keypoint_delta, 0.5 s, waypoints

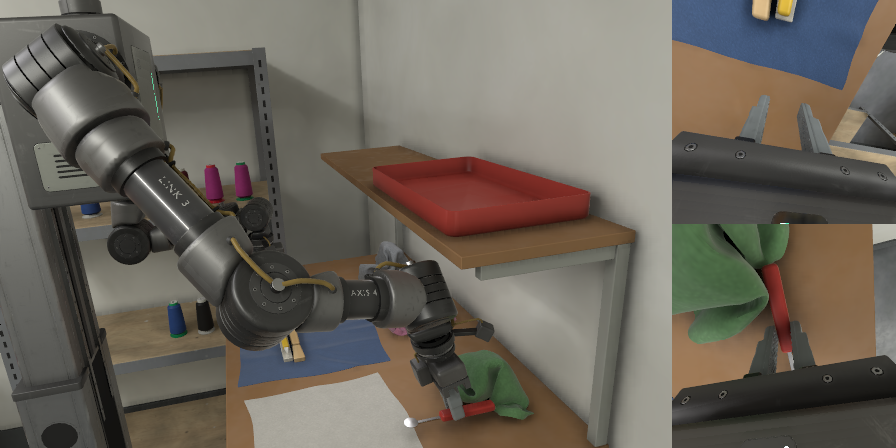R 164 556 693, 25 97 5, 22 0 -98, 17. L -218 525 1145, 0 100 0, -98 0 -21, 35. Base. Camera 592, -2 30 95, 100 7 0

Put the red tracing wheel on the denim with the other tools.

R495500506500500495498501505 L500500500 B500500500
